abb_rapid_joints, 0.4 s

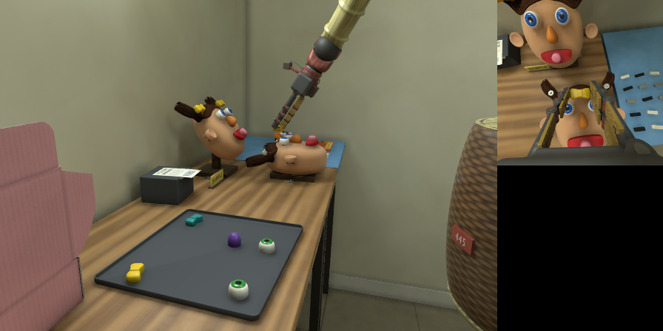R joints 64 41 23 71 50 28 94, 474 -672 185, 50 -19 -84, -35 -94 0, 44. Torso joints 384. Camera 533 557 360, 3 -97 -26, -100 -4 0
MoveAbsJ [63.9,41.2,23.5,71.2,50.5,28.5,94.3], vmax, fine, tool0;
g_MoveTo 44.0;
Set_torso [383.5];

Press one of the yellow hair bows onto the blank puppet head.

MoveAbsJ [68.4,54.3,18.2,56.8,48.9,37.3,90.6], vmax, fine, tool0;
g_MoveTo 34.0;
